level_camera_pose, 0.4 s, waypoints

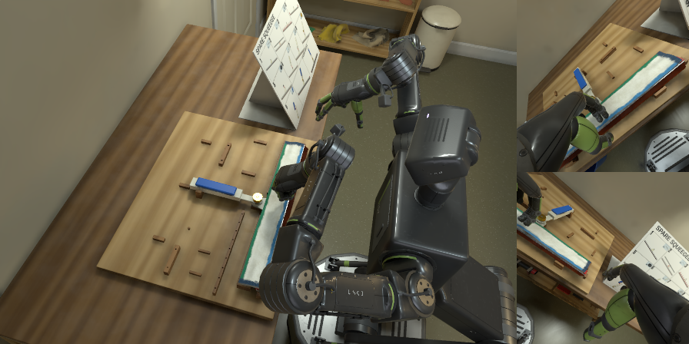R 259 813 814, -1 100 -1, -96 0 27, 96, tips 15 -12 123, 24 106 124, 6 106 125, -10 40 66, -21 39 59. L 125 856 584, 16 98 -7, 92 -18 -36, 27, tips 15 -26 124, 23 -68 125, 6 -68 126, -10 -40 66, -21 -39 60. Base. Camera 945, 3 79 61, 100 -4 0
R565703454499600499404500527096t500500500i500500500m500500500r500500500l500500500 L531714396516598493592482464027t500500500i500500500m500500500r500500500l500500500 B500500500

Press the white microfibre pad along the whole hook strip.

R565703453i500499500r500500501 L531718399516598494592482464027
